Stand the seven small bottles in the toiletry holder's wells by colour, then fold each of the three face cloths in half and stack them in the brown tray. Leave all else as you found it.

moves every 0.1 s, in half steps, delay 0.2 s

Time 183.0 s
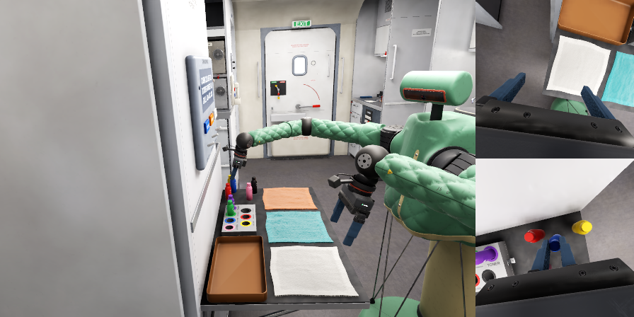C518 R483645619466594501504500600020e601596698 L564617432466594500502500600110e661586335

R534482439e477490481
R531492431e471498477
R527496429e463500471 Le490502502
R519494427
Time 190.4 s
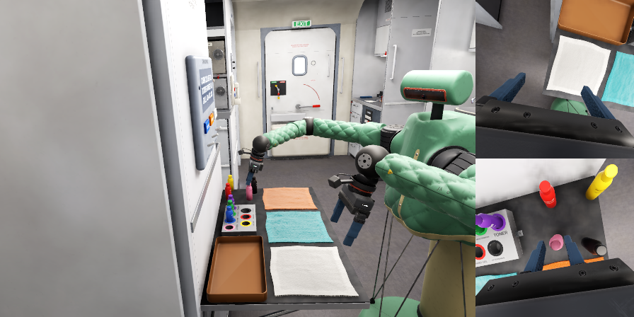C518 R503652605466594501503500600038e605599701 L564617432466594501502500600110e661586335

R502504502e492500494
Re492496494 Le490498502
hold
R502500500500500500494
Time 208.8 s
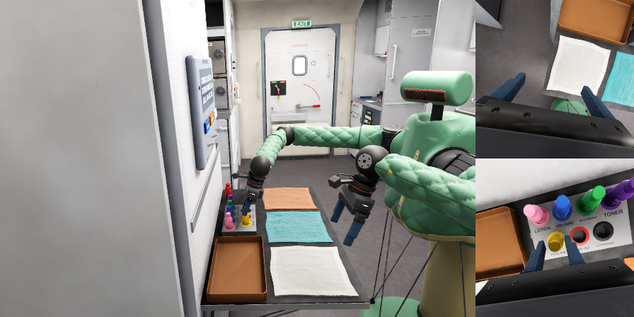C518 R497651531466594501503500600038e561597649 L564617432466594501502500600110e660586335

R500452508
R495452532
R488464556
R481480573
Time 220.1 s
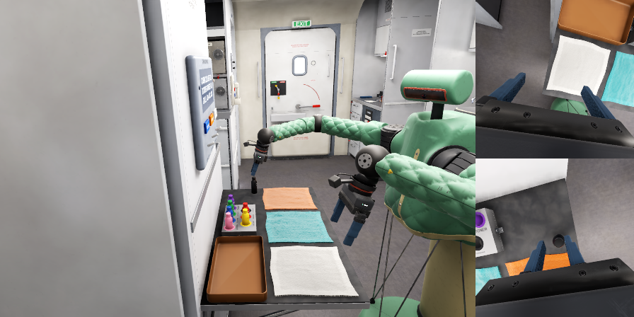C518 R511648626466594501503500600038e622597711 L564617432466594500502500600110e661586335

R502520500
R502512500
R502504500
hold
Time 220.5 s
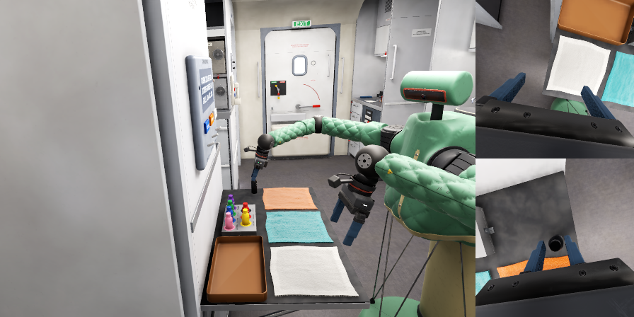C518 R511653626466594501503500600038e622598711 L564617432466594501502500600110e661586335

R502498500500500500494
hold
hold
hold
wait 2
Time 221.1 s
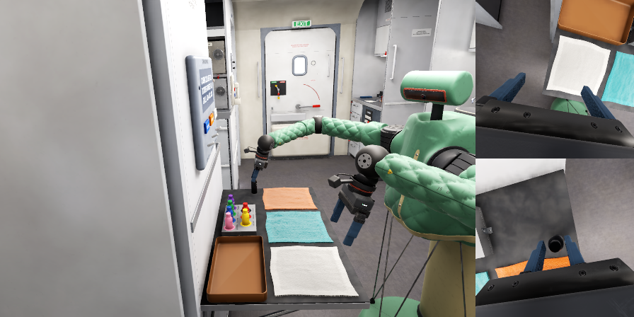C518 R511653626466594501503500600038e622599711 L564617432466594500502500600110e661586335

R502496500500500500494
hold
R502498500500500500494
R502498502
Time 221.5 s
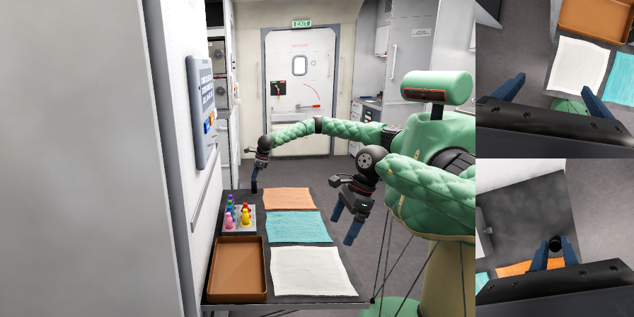C518 R511653626466594502503500600026e622598711 L564617432466594500502500600110e661586335

R502500502498500500494
hold
R502500500500500500500
hold
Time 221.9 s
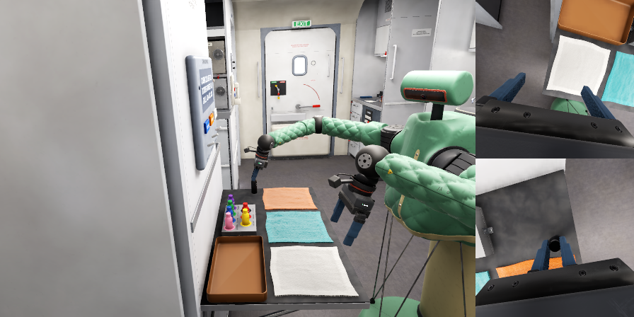C518 R511653626466594501503500600020e623598711 L564617432466594501502500600110e661586335

R502500500500500500504
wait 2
R502490500
R502478500
R502462500
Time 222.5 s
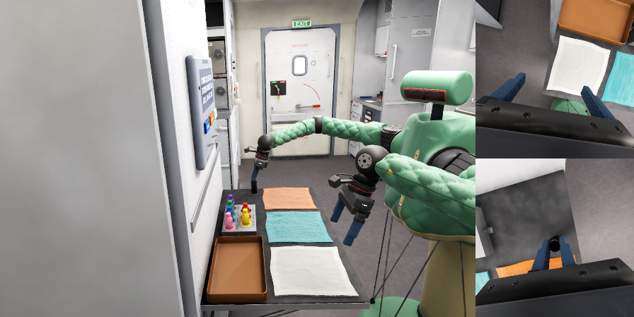C518 R511652626466594501503500600020e622598711 L564617432466594500502500600110e661586335

R502452496
R499448480
R493450464
R490466444e447486470
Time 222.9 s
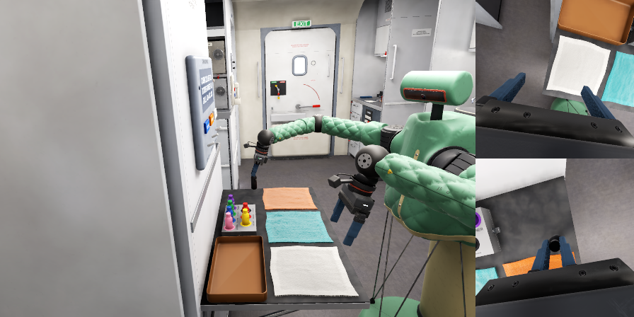C518 R510642623466594501503500600020e621596710 L565617432466594500502500600110e661586335

R489486432e441490466
R489494426
R487494423
R487496423
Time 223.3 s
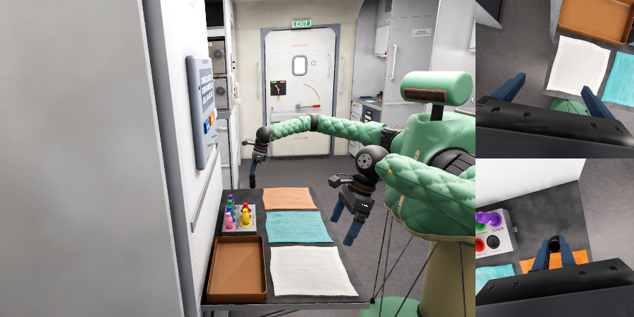C518 R507639607466594501503500600020e610594704 L564617432466594500502500600110e661587335

R489498424
R489498426
R487498425
R487498425
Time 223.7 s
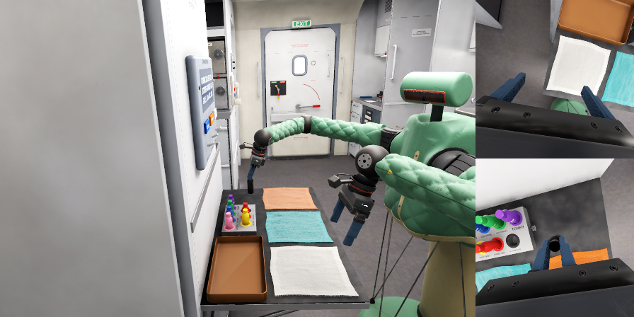C518 R504639593466594501504500600020e597594695 L564617432466594500502500600110e661587335

R489498428e444498448
R491496430e446498446
R490496438e450498446
R492500444e456504450
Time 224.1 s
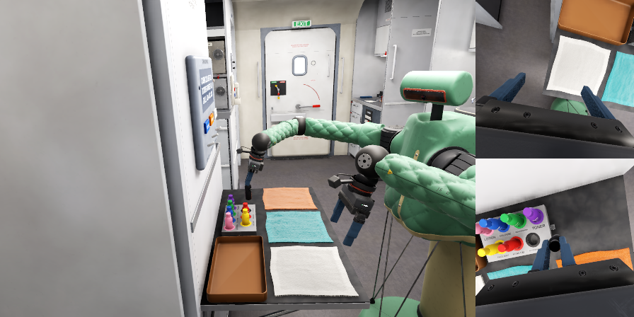C518 R501640574466594501504500600020e585593684 L564617432466594501502500600110e661586335

R492496450e462500454
R494498458
R495502464
R497508476
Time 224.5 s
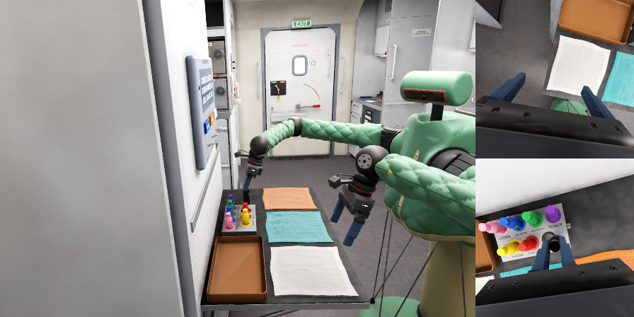C518 R499640564466594501504500600020e577592675 L564617432466594501502500600110e661587335

R499516484
R500514496
R502510500
hold
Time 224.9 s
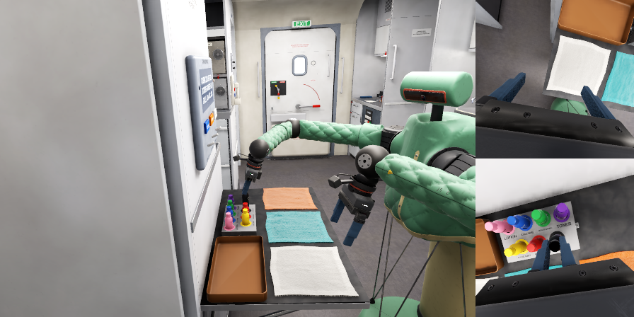C518 R498643560466594501504500600020e575594672 L564617432466594501502500600110e661587335

hold
hold
R502502502
R502508502
R502512502
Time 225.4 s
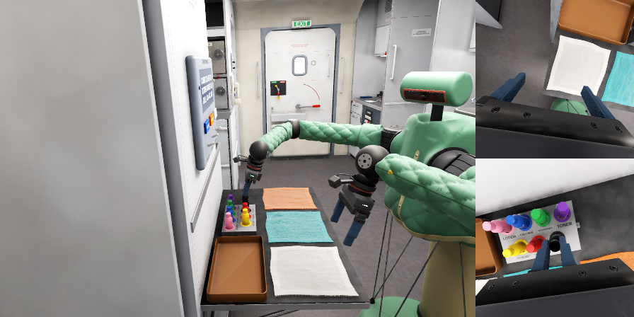C518 R498644560466594501503500600020e575594672 L564617432466594501502500600110e661587335

R502514502
R502516502
R502516502
R502514502
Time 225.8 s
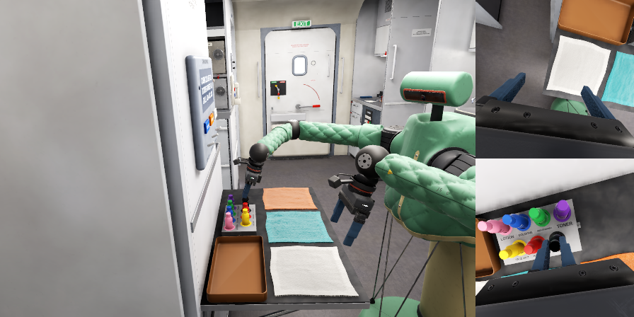C518 R498648560466594501503500600020e575596672 L564617432466594501502500600110e661587335

R502510502
R502508502
R502504500
hold
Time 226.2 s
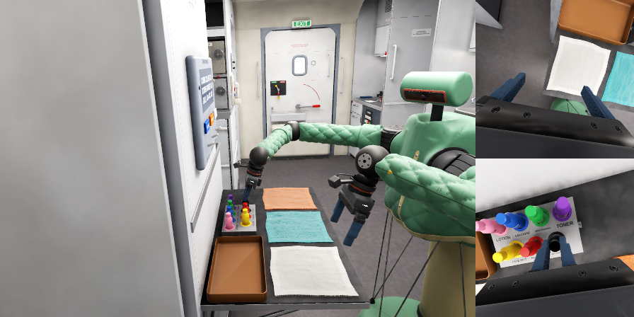C518 R498651560466594501503500600020e575598672 L564617432466594501502500600110e661587335

hold
R502498502
hold
R502498502500500500518
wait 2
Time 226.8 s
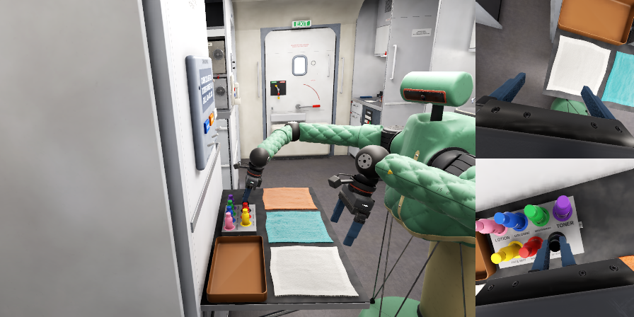C518 R498651560466594501503500600020e575598672 L564617432466594501502500600110e661587335

hold
hold
hold
R504486502
R508472502
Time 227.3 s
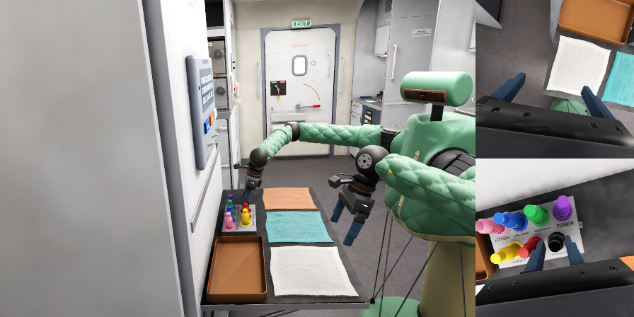C518 R498652560466594501503500600038e575598672 L564617432466594501502500600110e661587335

R510454500
R512446496498502500500
R523450483498512498500
R533462467496524496500
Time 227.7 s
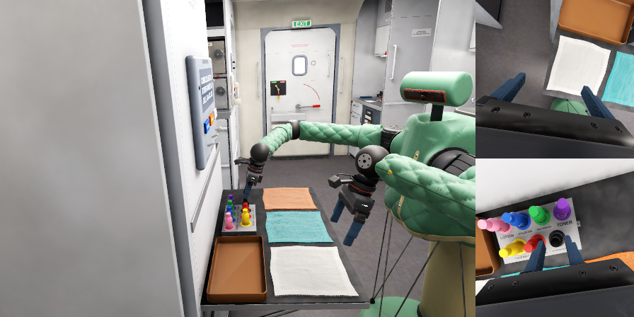C518 R500642559466594501505501600038e575594672 L564617432466594501502500600110e661587335

R540478456494530496500
R542494452494534494503
R544500448492536494500
R542502448492534494504
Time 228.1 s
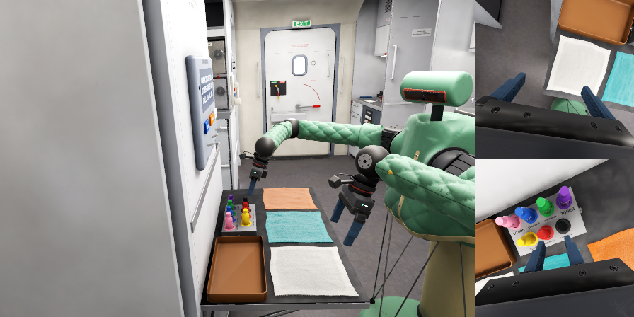C518 R508638548471595505529504596039e570592665 L564617432466594501502500600110e661587335

R544502448494534494500
R544500448494534494500
R544498446492534494500e472508449
R542500446492534494503e474506449
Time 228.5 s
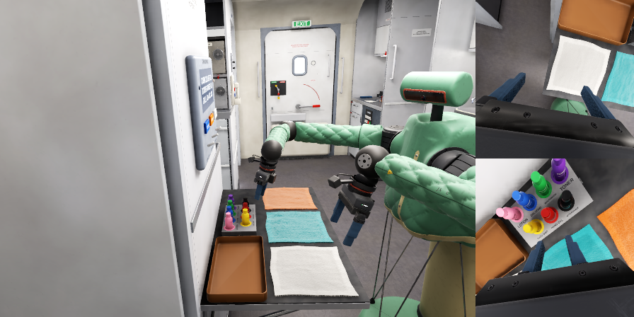C518 R518639536477597507553506584042e564594655 L564617432466594501502500600110e660586335

R542502448494534494500
R544504450494534494500
R544500446492536494500
R542500448492536494504
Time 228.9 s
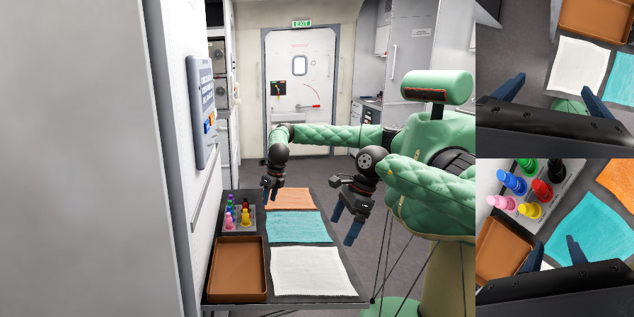C518 R527640524483598508574507567045e559595645 L564617432466594501502500600110e661586335

R542498448494534494500
R542498446494534494500
R544500446492534494500
R544502446492534494500
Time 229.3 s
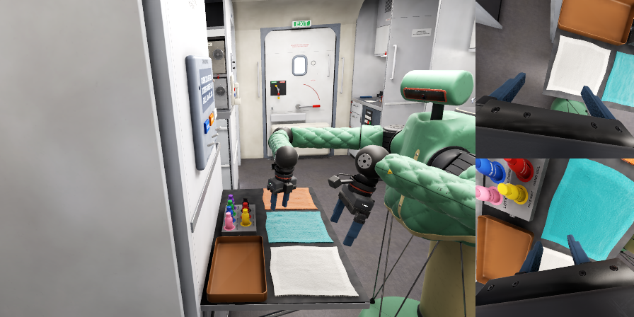C518 R534640513489599507588506548049e554598634 L564617432466594501502500600110e660586335

R544504446494536494500
R542506446494536494500
R540514448492534494500
R538526451492534496500
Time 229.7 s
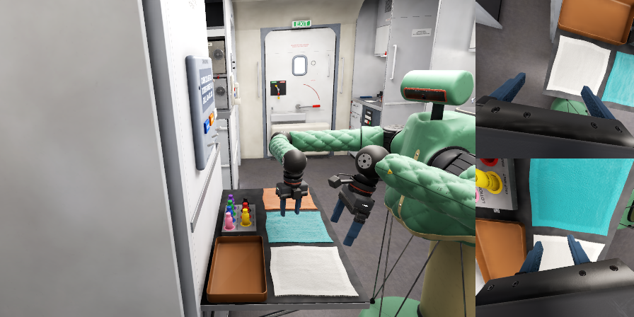C518 R545642499496600504598503519049e551601623 L564617432466594501502500600110e660585335

R531538463494532496500
R525546471494526496500
R517552481496514498500
R510550490
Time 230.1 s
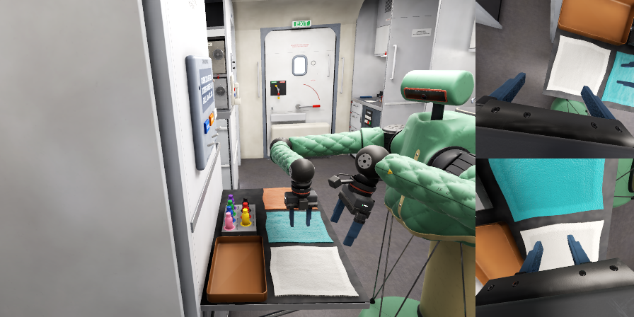C518 R550650492500600501600500498049e550609617 L564617432466594501502500600110e660585335

R506544498
R502532500
R502524502
R502516502
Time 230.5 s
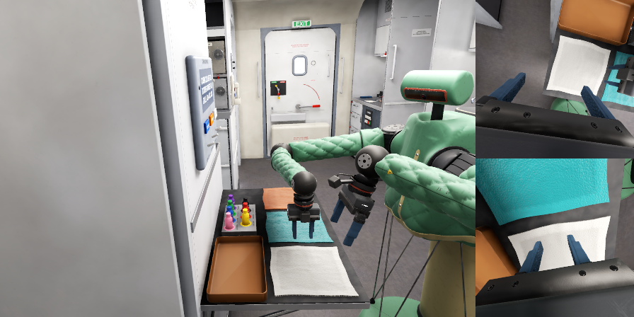C518 R551660490500600500600500497049e551615616 L564617432466594501502500600110e660585335

R502508502
hold
hold
hold
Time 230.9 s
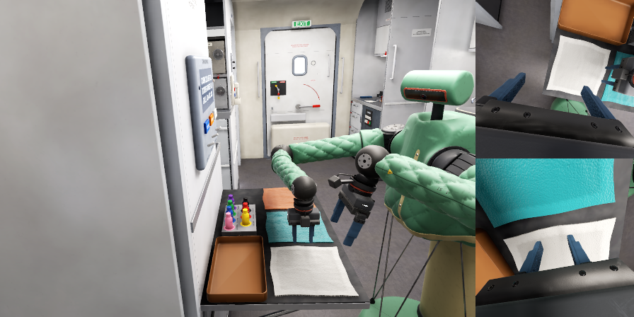C518 R551663490500600500600500497049e551616616 L564617432466594501502500600110e660585335

hold
R500496502
hold
hold
R502496502
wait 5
L502498500
hold
L502498498498502500500
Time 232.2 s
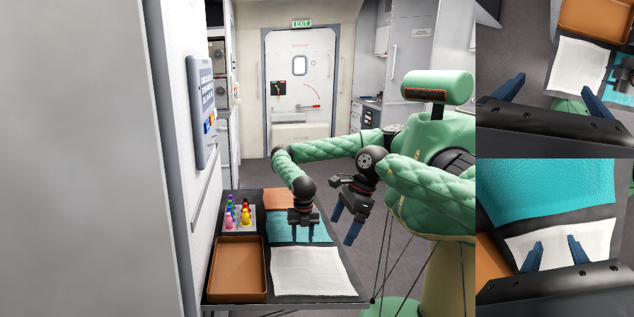C518 R551663490500600500600500497049e551616616 L564617432466594501502500600110e660586335

L502498498
L504498498500502500500
L504500496500502498500
L502500496498502498500
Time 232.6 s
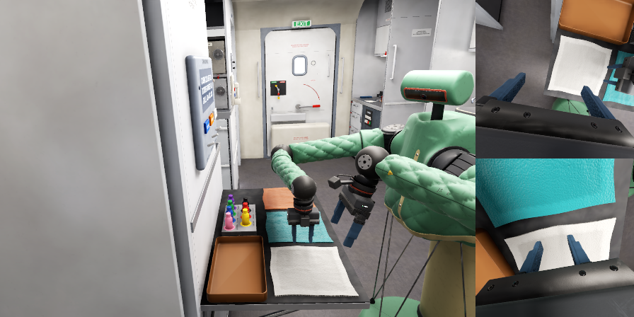C518 R551663490500600500600500497049e551616616 L564617431467594501503501600110e661586335

L502500496498502500500
L502500496498504500500
L502500494
L502500492498502498500
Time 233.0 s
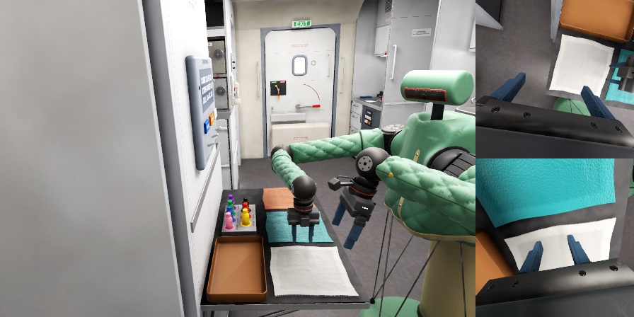C518 R551663490500600500600500497049e551616616 L564618429467595500506502600110e662587335

L502502492498504498500
L502502494e506498500
L502502494498504500500e506498500
L502502494498506500500e504498502
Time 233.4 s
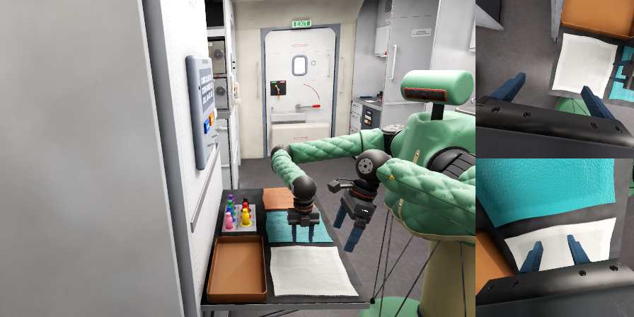C518 R551663490500600500600500497049e551616616 L564619427469595500508503600110e663588334

L502504492498506498500
L502504492498506498500
L504506492498506498500
L504504492500506498500
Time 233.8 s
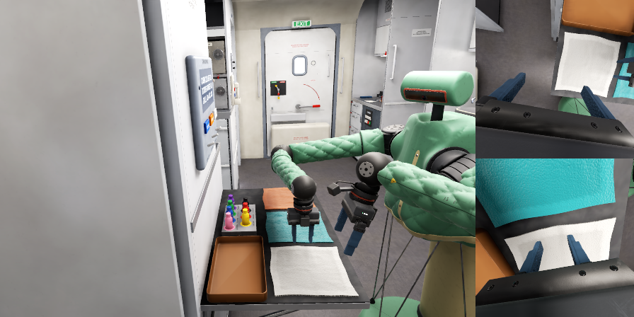C518 R551663490500600500600500497049e551616616 L564621425469595500512504599110e665589334

L502506492500506498500
L502508492498506498500
L502506492498506498500
L502506492498508498500
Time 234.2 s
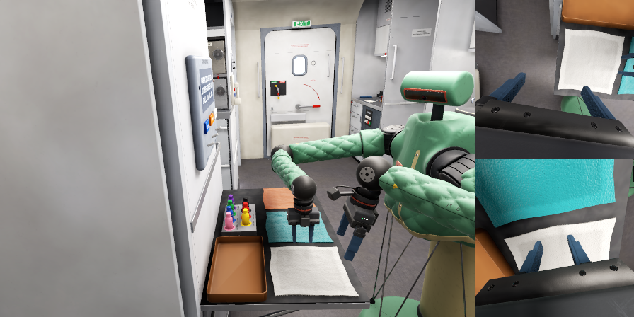C518 R551663490500600500600500497049e551616616 L565623423471596501518504598110e667591334

L502508492498508498500
L502510494500508498500
L500510494500508498500
L500510494498508498500
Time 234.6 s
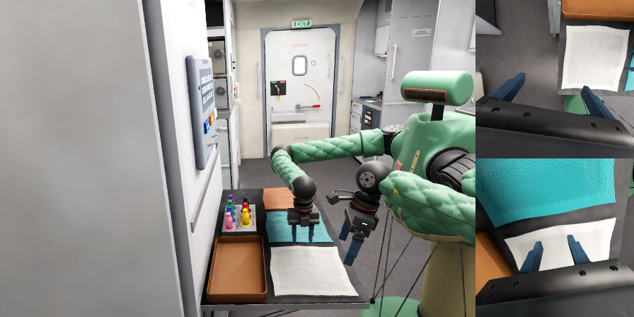C518 R551663490500600500600500497049e551616616 L565626421473596502523504597110e668594334

L502510496498510498500
L502510498500510498500e500504500
L500510498500510498500e498502500
L500512498500510498500e496500500
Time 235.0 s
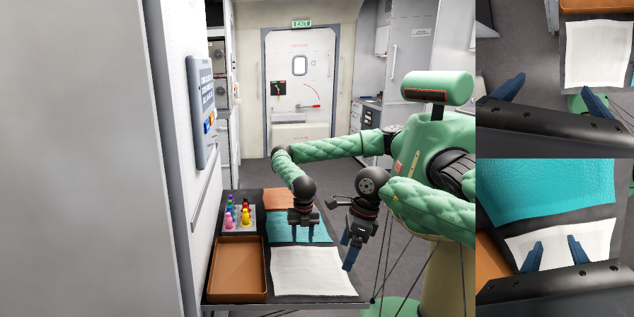C518 R551663490500600500600500497049e551616616 L564629419475597504531504595110e669596333

L500512500500512498500e496500500
L500512500500512498500e496498500
L500512500498512498500e494496500
L500512502498512498500e492492500
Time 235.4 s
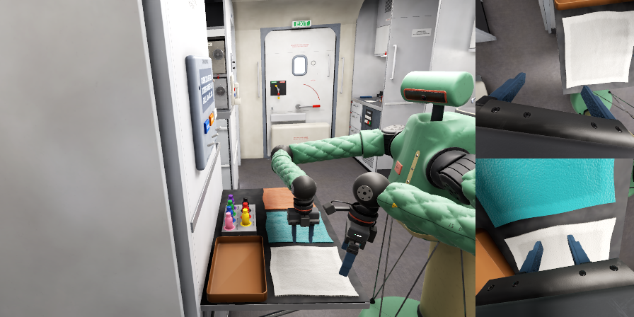C518 R551663490500600500600500497049e551617616 L564633419477597506539504592110e670597333

L498512504500512498500e492492500
L498512504500514498500e492488502
L500514506500514498500e490488502
L498514508500514498500e486484501
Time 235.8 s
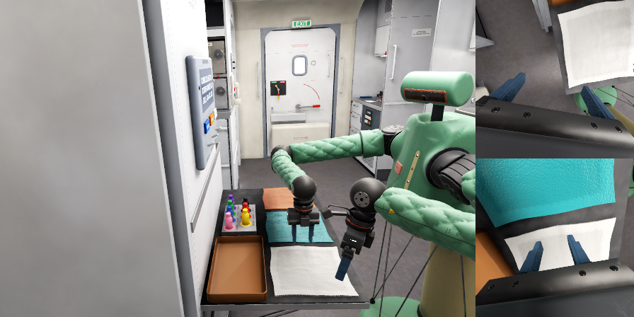C518 R551663490500600500600500497049e551616616 L563636419479598507547503588110e669596333

L496512508500514498500e484480503
L496512508500514498500e470588505
L496512510500516498500e472602505
L491518520500520498500e460604506
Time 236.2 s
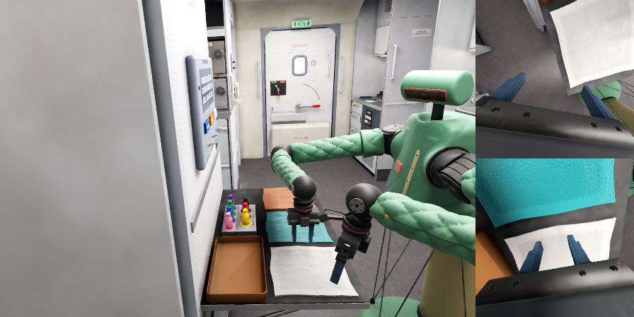C518 R551663490500600500600500497049e551616616 L562639419482598509555503584110e668595334

L485520529500528498500e446592510
L480524539500536496500e431582513
L476530549498542496500e423576513
L474530555498546496500e419566513
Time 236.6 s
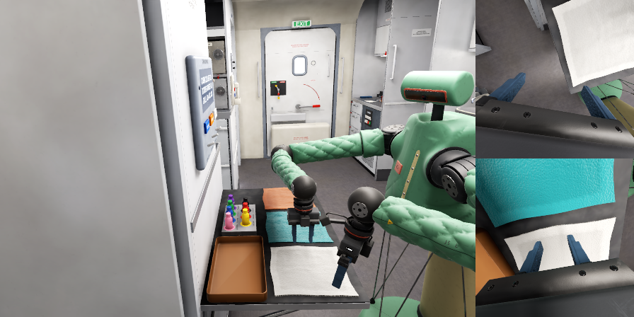C518 R551663490500600500600500497049e551616616 L563640417482598509556502583110e670602334

L472532559498550496500e413552515
L472534561498552496500e413542515
L472532561496554496500e411536515
L470530561496554496500e407548516
